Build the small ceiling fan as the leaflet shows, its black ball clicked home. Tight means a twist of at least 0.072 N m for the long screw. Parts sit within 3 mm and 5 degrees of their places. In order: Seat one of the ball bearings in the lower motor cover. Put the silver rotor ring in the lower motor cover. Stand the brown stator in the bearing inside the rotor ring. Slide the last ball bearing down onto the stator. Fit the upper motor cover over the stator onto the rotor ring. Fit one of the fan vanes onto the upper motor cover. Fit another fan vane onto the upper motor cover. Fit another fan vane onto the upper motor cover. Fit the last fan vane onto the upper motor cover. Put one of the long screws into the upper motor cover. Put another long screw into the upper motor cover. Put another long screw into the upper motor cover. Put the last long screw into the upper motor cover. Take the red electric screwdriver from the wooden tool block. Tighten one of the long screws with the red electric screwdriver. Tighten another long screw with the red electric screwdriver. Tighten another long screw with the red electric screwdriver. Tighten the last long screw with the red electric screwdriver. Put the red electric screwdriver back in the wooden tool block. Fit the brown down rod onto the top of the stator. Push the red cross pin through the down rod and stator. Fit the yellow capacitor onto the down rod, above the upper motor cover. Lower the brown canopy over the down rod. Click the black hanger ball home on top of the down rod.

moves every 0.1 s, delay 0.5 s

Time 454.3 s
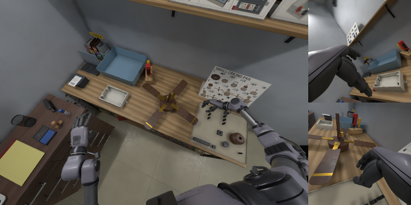C567 R607699319463592484452496588029t515525624i522568625m505569625r487569622l467570610e632615237 L411647277490571570510571430096t515512623i526395624m505394625r484394622l460398603e441645150 E482566

R512500492499503501500
hold
hold
hold
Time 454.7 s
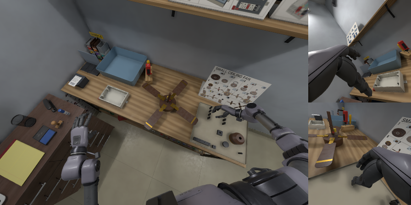C567 R626700307457589485464499593029t515525624i522568625m505569625r487569622l467570610e638605235 L411647277490571570510571430096t515512623i526395624m505394625r484394622l460398603e441645150 E482566

B499499499
B492494489
B480486473
B467479457
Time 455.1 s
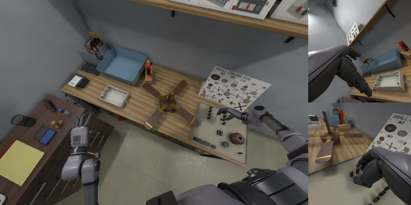C567 R632700304455588486469500595029t515525624i522568625m505569625r487569622l467570610e639603235 L411647277490571570510571430096t515512623i526395624m505394625r484394622l460398603e441645150 E482566

B460474449
B462475451
B471480462
B485490480
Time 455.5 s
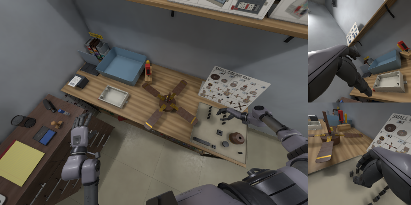C567 R632700303455588486470500595029t515525624i522568625m505569625r487569622l467570610e640603233 L412647277490571570510571430096t515512623i526395624m505394625r484394622l460398603e442645150 E482566

hold
hold
hold
hold
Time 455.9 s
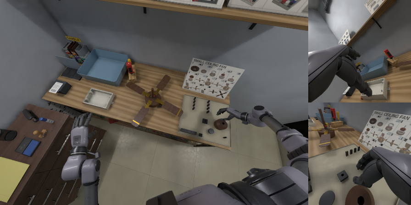C566 R635700304455588486471500596029t515525624i522568625m505569625r487569622l467570610e641604235 L414648281491571570509571430096t515512623i526395624m505394625r484394622l460398603e441646155 E482566

hold
hold
R501507499t500498500i500502500m500502500r500502500l500502500
R501515499t500495500i501506500m500506500r500505500l499505500
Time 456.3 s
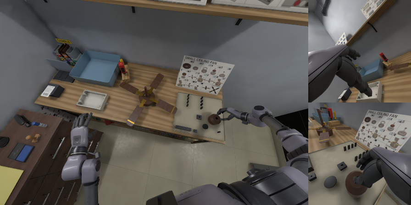C566 R631700309455588486469500595029t515525624i522568625m505569625r487569622l467570610e639603240 L410647282490571570510571430096t515512623i526395624m505394625r484394622l460398603e441645156 E482566

R500517498t500491500i501509500m500509500r499508500l498509500
R500514499t500489500i501511500m500510500r499510500l498510500
R501508499t500489500i501511500m500511500r499511500l498511500
R500503500t500489500i501511500m500511500r499511500l498510500
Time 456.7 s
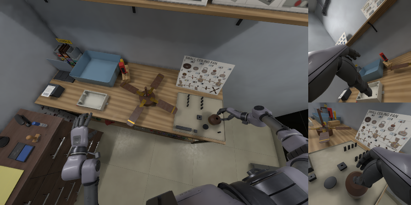C566 R631700309455588485469500595029t515525624i522568625m505569625r487569622l467570610e639603240 L411647282490571570510571430096t515512623i526395624m505394625r484394622l460398603e441645155 E482566

Rt500489500i501511500m500511500r499511500l498509499
Rt500488500i501511500m500511500r499511500l498508498
Rt500488500i501511500m500511500r499511500l498509497
Rt500488500i501510500m500511500r499511500l498508496
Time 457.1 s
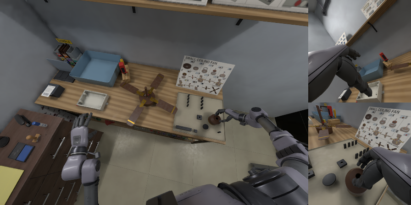C566 R632706308455588485469500595046t515517624i523577626m505577625r487577622l465578610e635611241 L411647282490571570510571430096t515512623i526395624m505394625r484394622l460398603e441645155 E482566

Rt500489499i501507500m500511500r499511500l498508496
Ri501506499l499506497
hold
hold
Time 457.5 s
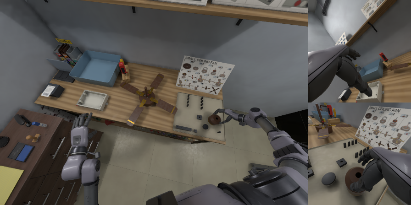C566 R632707308455588485469500595073t515503625i525591626m505591626r485591622l463591609e634612241 L411647282490571570510571430096t515512623i526395624m505394625r484394622l460398603e441645155 E482566

R501507500
R501514500
R499519500
R500519500
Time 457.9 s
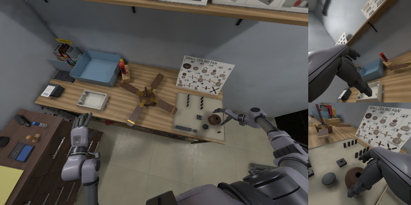C566 R632707308455588485469500595096t515489623i526603625m505604626r484605622l461600604e634612241 L411647282490571570510571430096t515512623i526395624m505394625r484394622l460398603e441645155 E482566

R500518500
R500515500
R500509500
R500503500
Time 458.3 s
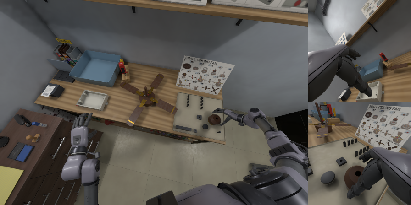C566 R632710308455588485469500595096t515488623i526605625m505605626r484606622l460602603e632615242 L411647282490571570510571430096t515512623i526395624m505394625r484394622l460398603e441645155 E482566

hold
hold
Rt500506501i500498500m500499499r500499500l500499500
Rt500509501i500495501m500496500r500496500l501497502
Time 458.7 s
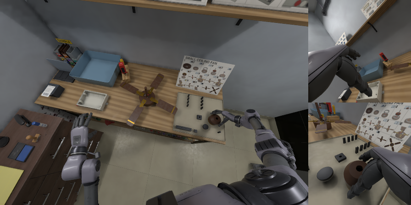C566 R632718308455588486469500595096t515488623i526605625m505605626r484606622l460602603e625622248 L411647282490571570510571430096t515512623i526395624m505394625r484394622l460398603e441645155 E482566

Ri499495501m500496500
Rt500506500i499494500m500495500r500496500
Rt500501500i500497500m500495500r500496500
Ri500501500m500495500l501497501
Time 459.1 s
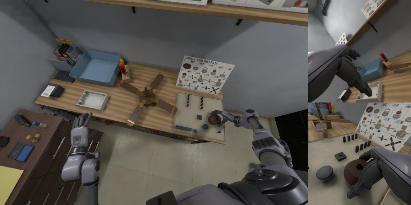C566 R632718308455588485469500595096t515488623i526605625m505605626r484606622l460602603e624622249 L411647282490571570510571430096t515512623i526395624m505394625r484394622l460398603e441645155 E482566

Rt500507501i500497501m500499500r500495500l501495502
Rt501517501i499492501m500498500r500495500l501495502
Rt501525501i499488502m500496501
Rt501525501i499487502m500493501
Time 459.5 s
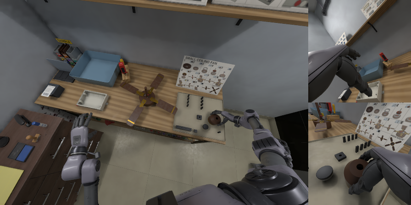C566 R632718308455588485469500595088t515497624i525599625m505601625r484601622l461599605e624622249 L411647282490571570510571430096t515512623i526395624m505394625r484394622l460398603e441645155 E482566

Rt501525500m500491500r500498500l500499501
Rt501524500i499486502m500491500
hold
Rr500497500
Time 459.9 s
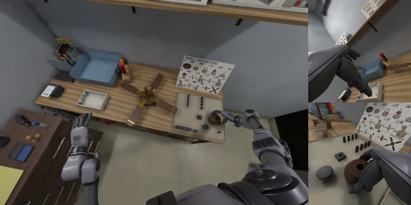C566 R632718308455588485469500595086t515498624i525599625m505600625r485595622l462594607e624622249 L411647282490571570510571430096t515512623i526395624m505394625r484394622l460398603e441645155 E482566

hold
R500498500
R501488501
R501475501
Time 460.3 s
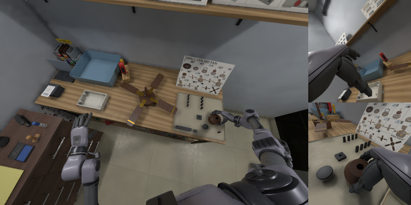C566 R632718308455588485469500595085t515499624i525599625m505600625r485595622l462592608e624622249 L411647282490571570510571430096t515512623i526395624m505394625r484394622l460398603e441645155 E482566

R502463500
R499458501500499502500
R485459508499497505500
R471464515498495508500
R459473519499492509500
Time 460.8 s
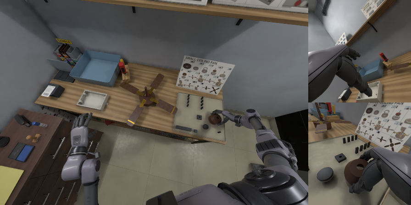C566 R632715308455588485469500595085t514499624i525599625m505600625r485595622l462592608e626621247 L411647282490571570510571430096t515512623i526395624m505394625r484394622l460398603e441645155 E482566

R456479520500491508500
R454480521501491506500
R454479521502491504500
R455478519503491504500t503524500
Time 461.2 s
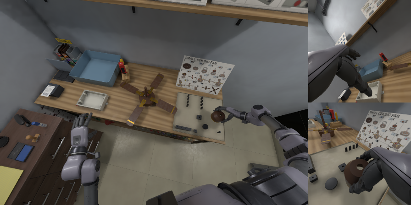C566 R628698310452586483466500594085t514499624i525599625m505600625r485595622l462592608e638605241 L411647282490571570510571430096t515512623i526395624m505394625r484394622l460398603e441645155 E482566

R455477518503492505500
R454475518503493505500
R454475517504495505500
R454474514504496505500
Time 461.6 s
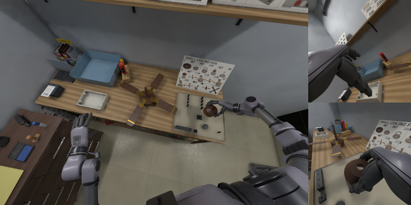C566 R608688319447581476454496589085t514499624i525599625m505600625r485595622l462592608e638604244 L411647282490571570510571430096t515512623i526395624m505394625r484394622l460398603e441645155 E482566

R454475512504497504500
R452475511504498503500
R451476509504499503500
R451478507504500502500t501524500r500497500
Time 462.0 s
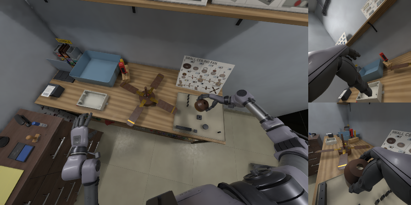C566 R589677326445579473444489582085t515499624i525599625m505600625r485595622l462592608e635609247 L411647282490571570510571430096t515512623i526395624m505394625r484394622l460398603e441645156 E482566

R450480505505500500500
R449482505504501499500
R448483505503502498500
R447486506503502497500
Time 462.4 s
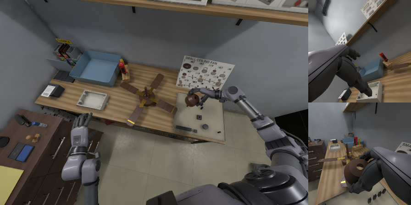C566 R568667331442578476442481579085t516499624i525599625m505600625r485595622l462592608e631614249 L411647282490571570510571430096t515512623i526395624m505394625r484394622l460398603e441645155 E482566

R447488507502502497500
R446490509501503496500
R447492512500503495500
R446495515499502495500
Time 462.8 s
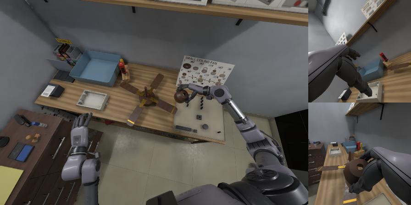C566 R546658334442579480442477578085t515499624i525599625m505600625r485594622l462592608e620626249 L411647282490571570510571430096t515512623i526395624m505394625r484394622l460398603e441645156 E482566

R447498518498502495500t500524500
R449503521497502494500
R451507525495501493500
R455511529494501492500
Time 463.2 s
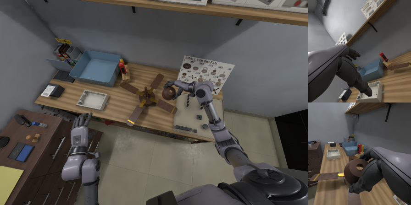C566 R523653337445582484444478580085t515499624i525599625m505600625r485594622l462592608e592644252 L411647282490571570510571430096t515512623i526395624m505394625r484394622l460398603e441646156 E482566

R458515531494501492500
R464521526495501493500
R474526519497501495500
R487533511
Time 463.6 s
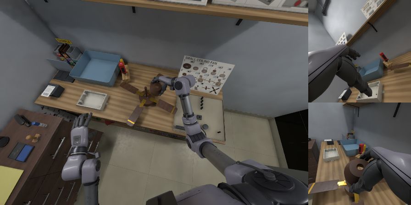C566 R501654345451585482445486582085t514499624i525599625m505600625r485595622l462592608e556646260 L411647282489571570510571430096t515512623i526395624m505394625r484394622l460398603e442646156 E482566

R498535504
R503533500
R503528500
R501516501
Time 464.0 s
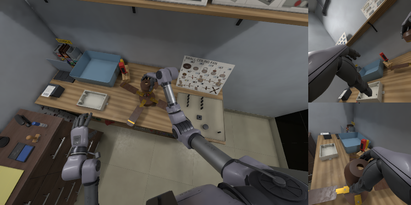C566 R484661356460588474445500583085t514499624i525599625m505600625r485595622l462592608e536635271 L411647282490571570510571430096t515512623i526395624m505394625r484394622l460398603e442646155 E482566

hold
R501500500t502523500r500496501
hold
R501501500
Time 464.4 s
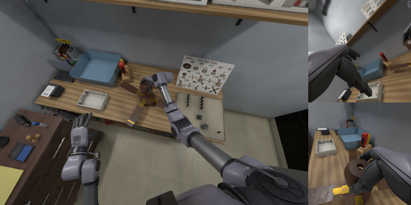C566 R482674358461588473445501583085t514499624i525599625m505600625r485595622l462592608e535633273 L411647282490571570510571430096t515512623i526395624m505394625r484394622l460398603e441645155 E482566

Rr500498500
R501502501499500500500
R501503501
R501504501
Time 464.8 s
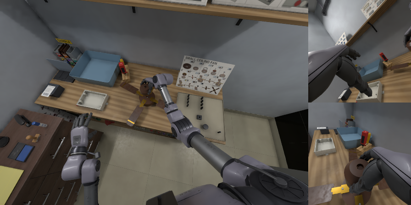C566 R482677358461588474445500584085t514499624i525599625m505600625r485594622l462592608e535634273 L411647282490571570510571430096t515512623i526395624m505394625r484394622l460398603e441645155 E482566

R500505500
R500505500
R500503500
hold
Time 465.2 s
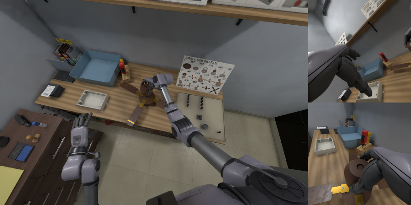C566 R482678358461588473445501584085t515499624i525599626m505600625r485595622l462592608e535634273 L411647282490571570510571430096t515512623i526395624m505394625r484394622l460398603e441645155 E482566

hold
R500510500
R500520500
R500525500
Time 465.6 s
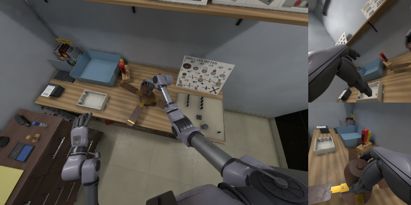C566 R482680358461588473445501584085t515499624i525599626m505600625r485595622l462592608e536633274 L411647282490571570510571430096t515512623i526395624m505394625r484394622l460398603e441645155 E482566

R501524500
R500525500501500499500
R500526500
R500521500
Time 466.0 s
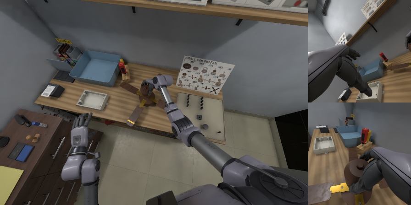C566 R482683358461588473445501584085t515499624i525599626m505600625r485595622l462592608e536633274 L411647282490571570510571430096t515512623i526395624m505394625r484394622l460398603e441645155 E482566

R500514500
R500508500
hold
hold
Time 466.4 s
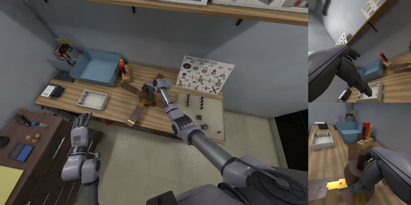C566 R483694358462588474445501583085t515499624i525599626m505600625r485595622l462592608e536632276 L411647282490571570510571430096t515512623i526395624m505394625r484394622l460398603e441645155 E482566

hold
Rt501512501i500493501m500496500
Rt499500500i500499500m500499500r500500501
Rt500499500i500501500m500501500r500501500
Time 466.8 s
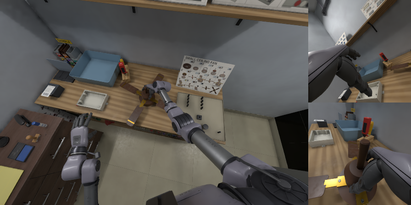C566 R482699359461588474445501584085t515499624i525599626m505600625r485594622l462592608e536630278 L411647282490571570510571430096t515512623i526395624m505394625r484394622l460398603e441645155 E482566

Rm500501500l500501500
Rt500500501i500501500m500501500r500502500l500502499
Ri500501500m500502500r500502500
Rt500496500i500504499m500505500r499506500l499505498
Rt500491498i501505499r499508500
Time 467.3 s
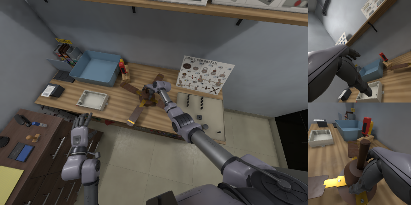C566 R483699359462589474445501584088t515497624i525599625m505600625r485595622l462592608e536630278 L411647282490571570510571430096t515512623i526395624m505394625r484394622l460398603e441645155 E482566

Rr499508500l499507497
Rt500496499l499506497
hold
Ri500499500
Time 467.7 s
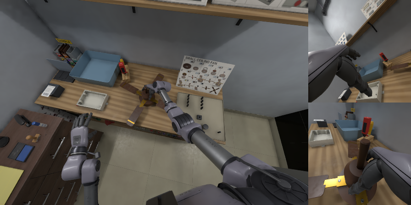C566 R483699358462589474445501584091t515496625i526601625m505602625r485597622l463591608e536630278 L411647282490571570510571430096t515512623i526395624m505394625r484394622l460398603e441645155 E482566

hold
hold
R504489503t500503501i499493501m500496500r500497500l501497501
R508477505t500506501i499490501m500492500r501494500l501495503
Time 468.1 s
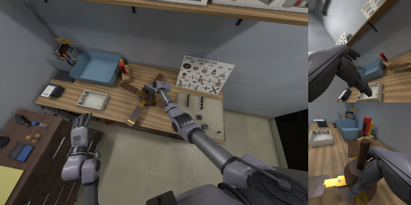C566 R483699358462589474445501584096t515488623i526606624m505606625r484606622l461600604e536630278 L411647282490571570510571430096t515512623i526395624m505394625r484394622l460398603e441645155 E482566

R511468508t500509501i499488501m500490500r501491499l502493503
R514463508t500511500i499489500m500489500r501490499
R519460508500499501500t500511500i499489500m500489500r501490500l501495502
R525463504501497500500t500511500i499495500m500489500r501490500l501494502
R533480492502493499500t500506500i500496500m500495500r501494500l502492502
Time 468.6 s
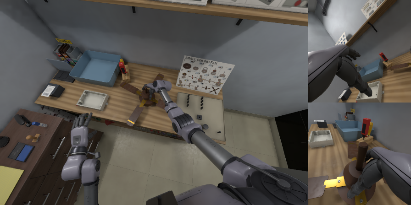C566 R484696359462589474445501584096t515489624i525601625m505604625r484604622l461599605e536630278 L411647282490571570510571430096t515512623i526395624m505394625r484394622l460398603e441645155 E482566

R540497480503490498500t500501500i500499500m500500501r500495500
R545509473504489498500t500506500i500495500m500499500r500497500l501496501
R546512472505488498500t500501500i500499500r500499500
R545513472504488498500t500504500i500498500r500499500
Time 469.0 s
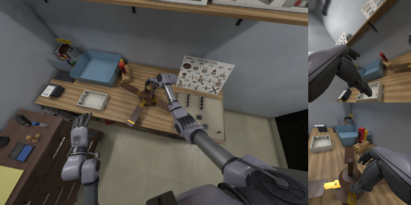C566 R491680362461589474444500583071t515503624i524587625m505590625r485592622l462592607e540633277 L411647282490571570510571430096t515512623i526395624m505394625r484394622l460398603e441645155 E482566

R544513472504489498500t500499500i500501500m500498500
R545514472504489498500i500501500
R545514472504488497500t500499500
R545513473505488497500
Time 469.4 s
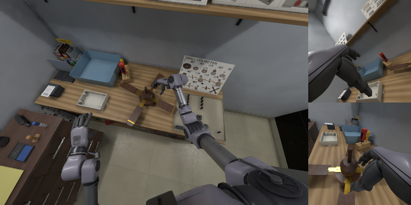C566 R508679354468591475433497575061t515509624i524583625m505587625r486585622l464585609e552639271 L411647282490571570510571430096t515512623i526395624m505394625r484394622l460398603e441645155 E482566

R544512473505489498500
R544512472504489498500
R544512472504489498500
R544512473504489498500
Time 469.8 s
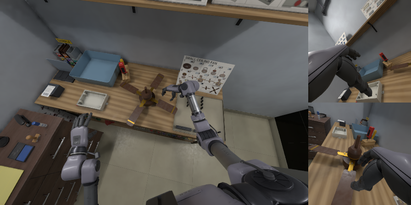C566 R528684342475594477422495562060t515509624i524584625m505584625r486585622l464584610e570645262 L411647282490571570510571430096t515512623i526395624m505394625r484394622l460398603e441645155 E482566

R545513472504489498500
R544512473505489498500
R543512473505489498500
R544512472504488497500
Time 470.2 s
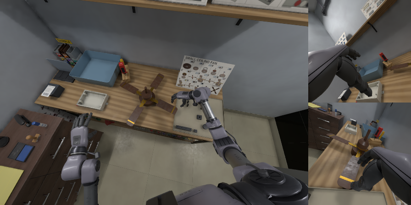C566 R547689331483597481412494547060t515509624i524584625m505584625r486585622l464584610e590644253 L411647282490571570510571430096t515512623i526395624m505394625r484394622l460398603e441645155 E482566

R544512472504489497500
R545512472505489498500
R544512472505489498500
R544513473504489497500
